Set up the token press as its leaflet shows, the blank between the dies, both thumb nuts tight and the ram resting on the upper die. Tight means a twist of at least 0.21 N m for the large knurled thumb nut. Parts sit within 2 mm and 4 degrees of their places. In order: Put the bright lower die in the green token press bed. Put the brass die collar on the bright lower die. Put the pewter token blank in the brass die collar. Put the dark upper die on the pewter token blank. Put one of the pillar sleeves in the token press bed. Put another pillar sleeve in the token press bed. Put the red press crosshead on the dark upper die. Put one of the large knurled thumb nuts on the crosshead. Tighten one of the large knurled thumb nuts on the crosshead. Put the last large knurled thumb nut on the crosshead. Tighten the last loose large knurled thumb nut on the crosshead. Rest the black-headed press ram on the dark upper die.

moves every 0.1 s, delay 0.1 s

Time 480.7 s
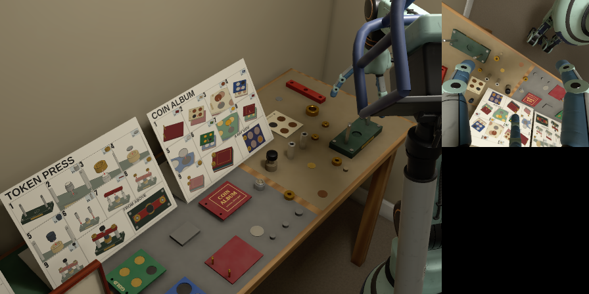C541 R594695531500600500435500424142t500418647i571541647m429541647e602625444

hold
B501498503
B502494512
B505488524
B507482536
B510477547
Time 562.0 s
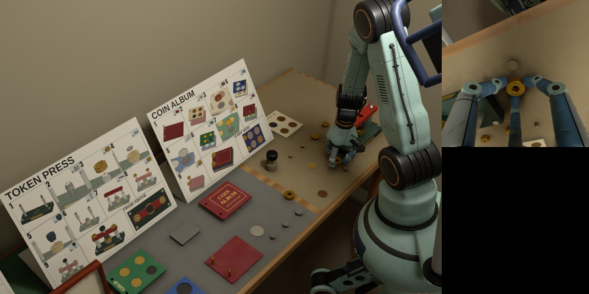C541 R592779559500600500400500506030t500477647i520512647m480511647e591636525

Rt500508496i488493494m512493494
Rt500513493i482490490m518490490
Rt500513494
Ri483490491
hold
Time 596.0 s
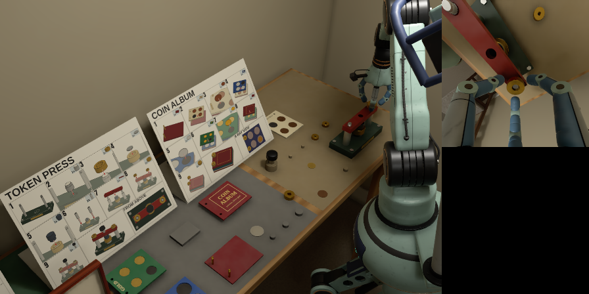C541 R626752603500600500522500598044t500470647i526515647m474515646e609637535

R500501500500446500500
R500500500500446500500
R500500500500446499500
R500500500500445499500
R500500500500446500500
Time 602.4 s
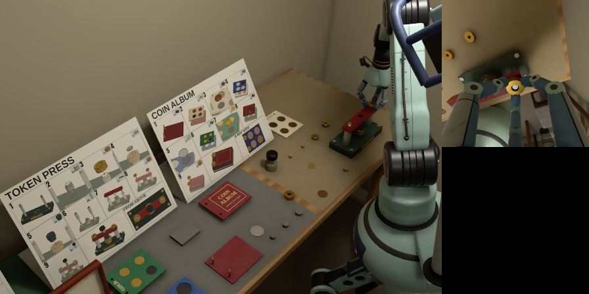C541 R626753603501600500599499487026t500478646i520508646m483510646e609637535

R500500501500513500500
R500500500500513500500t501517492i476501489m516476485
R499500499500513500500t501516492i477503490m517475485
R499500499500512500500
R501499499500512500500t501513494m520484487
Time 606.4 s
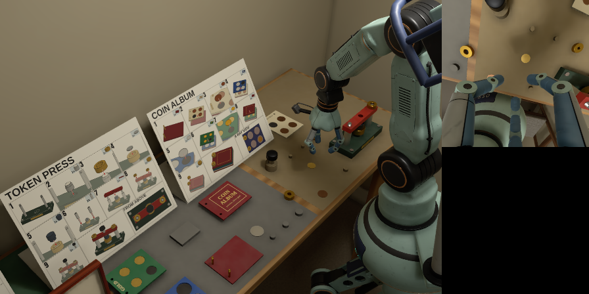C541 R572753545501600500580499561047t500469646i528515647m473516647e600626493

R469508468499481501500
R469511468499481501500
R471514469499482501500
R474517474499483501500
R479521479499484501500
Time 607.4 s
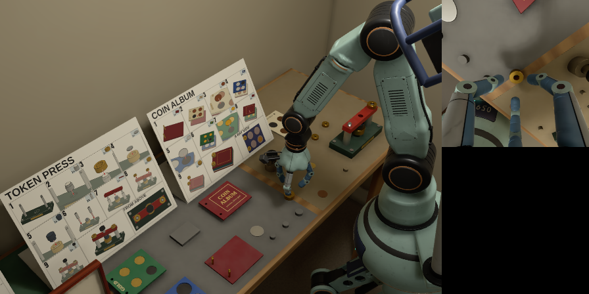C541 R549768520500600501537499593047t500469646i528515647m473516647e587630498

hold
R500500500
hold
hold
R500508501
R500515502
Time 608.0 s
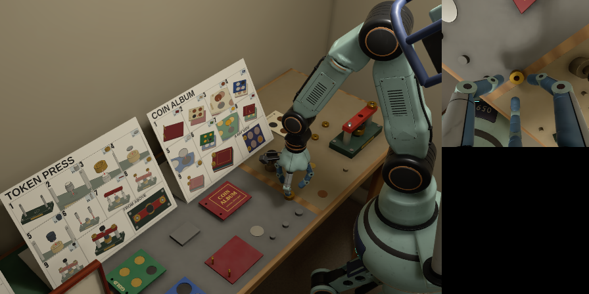C541 R549769520500600500537500593047t500469646i528515647m473516647e587630498

R500518502
R500517501
R500514501
R500510500
R500505500
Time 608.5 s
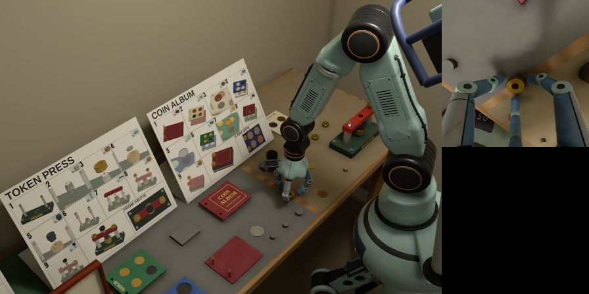C541 R549777521500600500537500593047t500469646i528515647m473516647e578634503

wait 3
Ri500501500
hold
hold
Rt500512500i489494500m511494500
hold
R500501500t500504500i497498499m503498499
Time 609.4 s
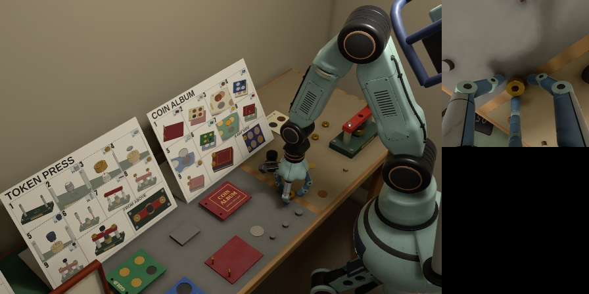C541 R549779521500600500537500593044t500471647i526515647m474515647e577635503

Rt500504498i493496497m508495497
Rt500509495i487492493m513492493
Rt500516493i479488489m521488489
Rt500510496i487492494m514493494
Ri487493494
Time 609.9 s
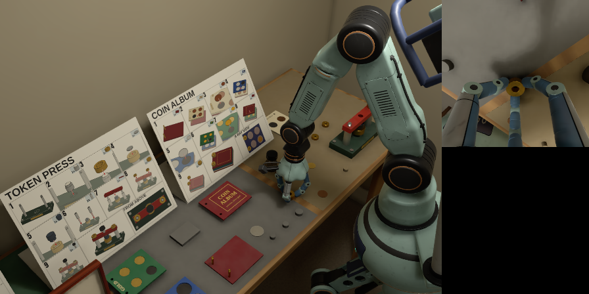C541 R549779521500600500537500593025t500479645i518510645m482510646e576635503

hold
Rm513493494
hold
R500495501
R501486501
R506480506500496500500
R513478513500489500500
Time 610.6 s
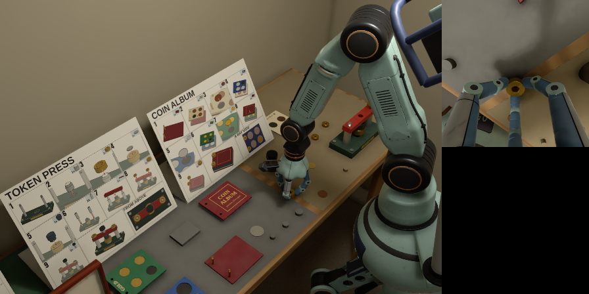C541 R549776521500600500537500593026t500479646i518510646m482510646e579634502

R519478519500484500500t500511495i485492492m515492492
R522481523501482500500t500513494i483490491m517491491
R523484524501482499500t500515494i481489490m519490490
R524485526500482499500
R524487526500482499500t500514494
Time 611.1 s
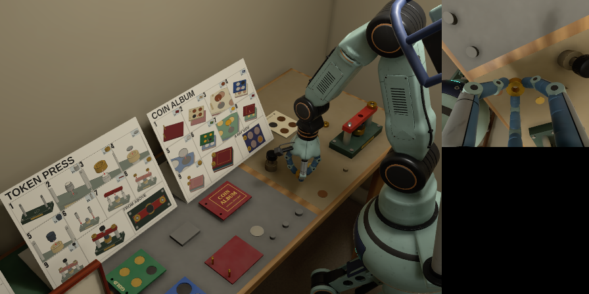C541 R559765532500600500509500600025t500479645i518510646m482510646e592628498

R525487526501481499500
R525487526501482499500
R524487526501482499500
R524488526501482499500
R524488526501482499500
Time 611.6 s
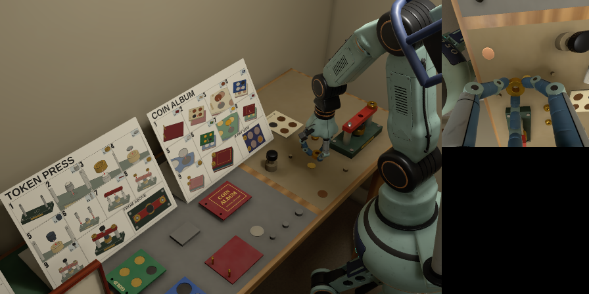C541 R573757546499600500474500597025t500480646i518510646m482510646e598627497

R524487526500482499500
R525487526500482499500
R525488526501482499500
R525488527501482499500
R524488526500482499500
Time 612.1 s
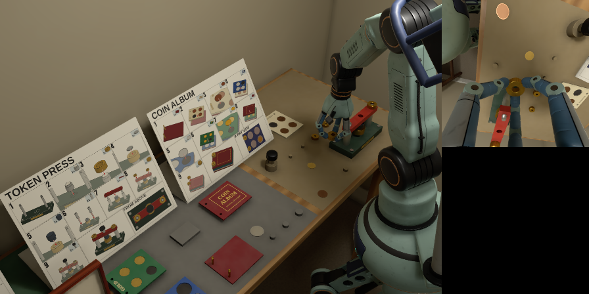C541 R586750560499600500443500582025t500480646i518510646m482510646e599627499

R524489526500482499500
R524491526501483499500
R523495524501484499500
R517500518500488499500
R511504512500494499500
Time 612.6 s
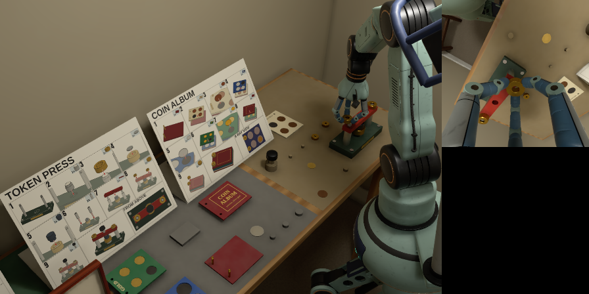C541 R599745574499600500420500559025t500480646i518510646m482510646e600628506

R505505506501498499500
R502503502
hold
hold
hold
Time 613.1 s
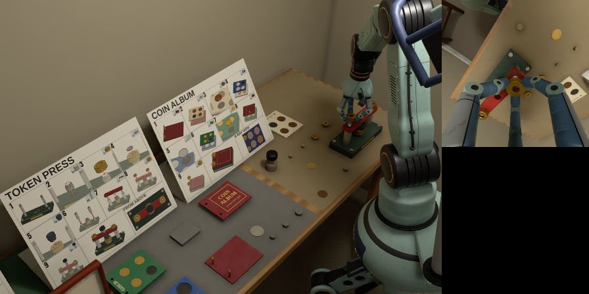C541 R602747577500600500416500555025t500480646i518510646m482510646e600629510

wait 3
R500505500
R500509500
R500509500
R500507500
R500506500
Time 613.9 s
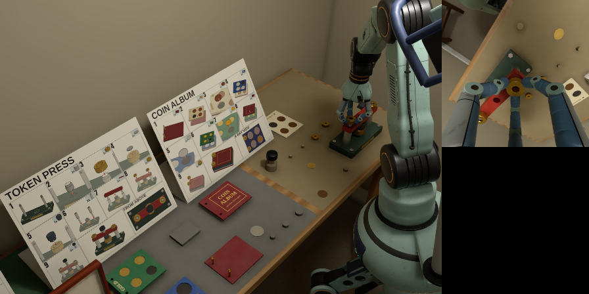C541 R602750577500600500416500555025t500480646i518510646m482510646e600629512

R500505500
R500503500
hold
hold
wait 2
R500502500500522500500t500516492i478488487m521487487
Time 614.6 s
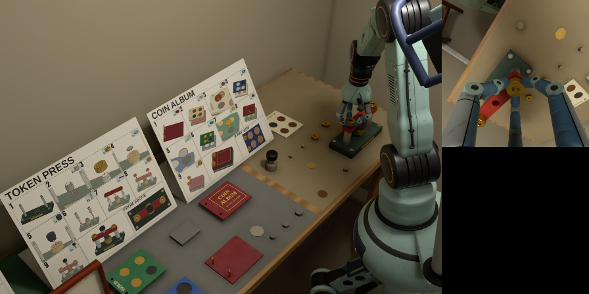C541 R602752577500600500416500555025t500480646i518510646m482510646e600629513

R500502500500544501500t500517492
R500502500500552501500i477488487
R500501500500554500500t500518491i477488486m522486486
R500501500500553500500i477487486
R500502500500554501500
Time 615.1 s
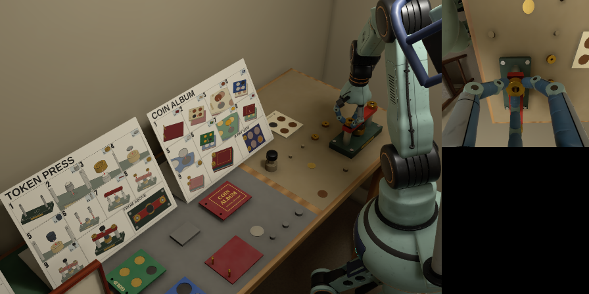C541 R602752577500600500483500598025t500480646i518510645m482510645e600629513

R500501500500554501500m523487486
R500501500500553500500
R500502501500553500500
R500502501500552500500
R500501501500553500500
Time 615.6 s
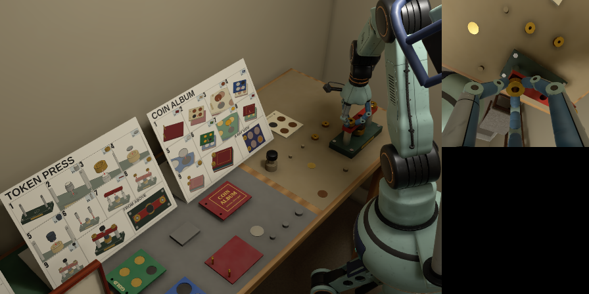C541 R602752577500600500574500567025t500480646i518510645m482510645e600630514

R500501500500553501500
R501502500500553501500
R501502501500553500500
R500501501500553500500
R500501500500552500500
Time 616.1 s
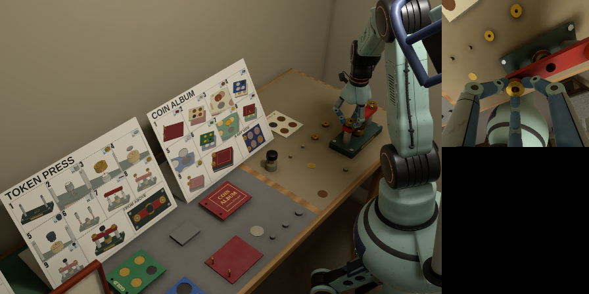C541 R602752577500600500596500473025t500480646i518510645m482510645e600630514

R501501500500553500500
R501501501500553500500
R501501501500552500500
R501501500500549500500
R501501500500530500500
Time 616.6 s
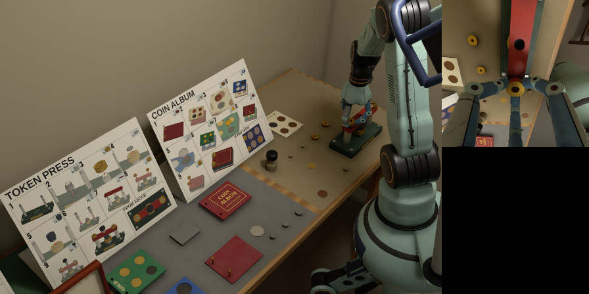C541 R602752577500600500530500405025t500480646i518510645m482510645e600630514

hold
hold
hold
R501501500500498500500t500509496i488493494m512492494
R501501500500497500500t500499500i499500500m501500500
R501501500500496500500t500498500i502501500m498501500
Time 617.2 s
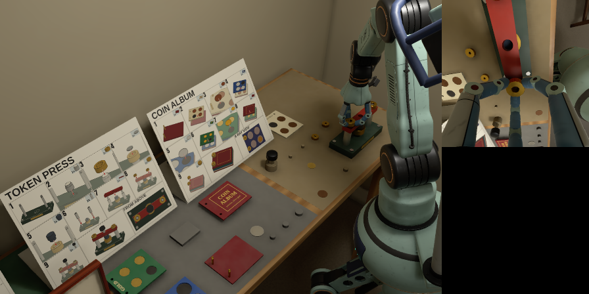C541 R602752577500600500513500401025t500480646i518510645m482510646e600629513

R500501501500492499500t500496500i504502500m497502500
R500501501500474499500t500493500i506503500m495504500
R500501500500455500500t500493500i507504500m494505500
R500500500500447500500i505503501m495504501
R500500500500446500500t500498501m498502501
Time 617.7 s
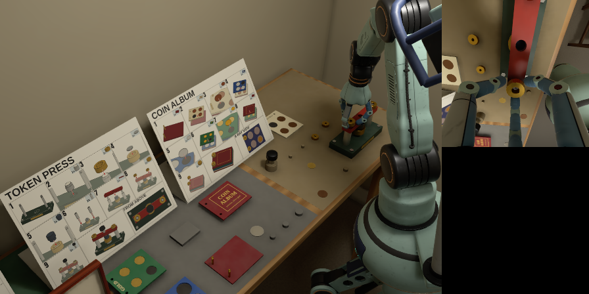C541 R602752577500600500550500413039t500472646i523513646m477513646e600630514

R500500500500445500500
R500500500500445500500
R500500500500446499500
R500500500500446499500
R500500500500445500500
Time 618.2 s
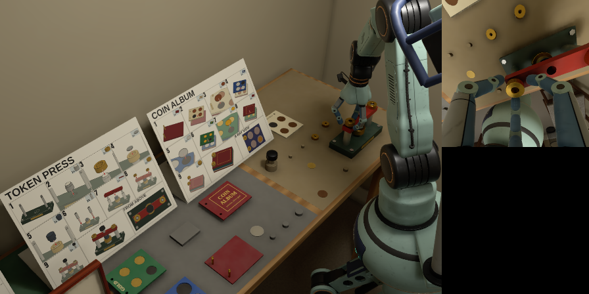C541 R602752577500600500600500499044t500470647i526515646m474515647e599630514

R501500500500446500500
R501500500500447500500
R500500500500445500500
R499500500500446500500
R500500500500446500500
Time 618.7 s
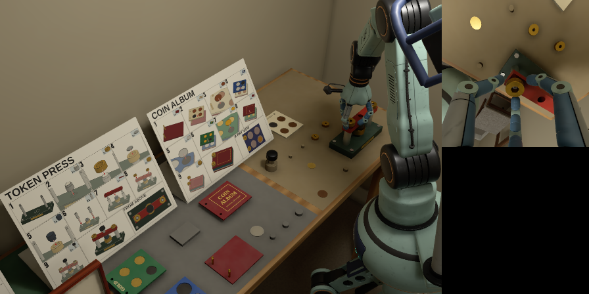C541 R603752577500600500551500586044t500470647i526515646m474515647e600630514

R500500500500446499500
R500500500500446499500
R500500500500447500500
R500500500500446500500
R500500500500445499500
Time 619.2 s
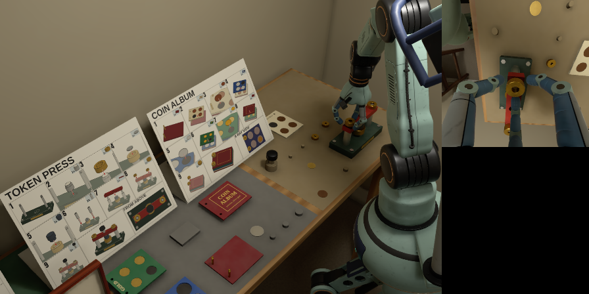C541 R602752577500600500453500588044t500470647i526515646m474515647e600630514

R500500500500446499500
R500500500500445500500
R500500500500446500500
R500500500500446499500
R500500500500445499500
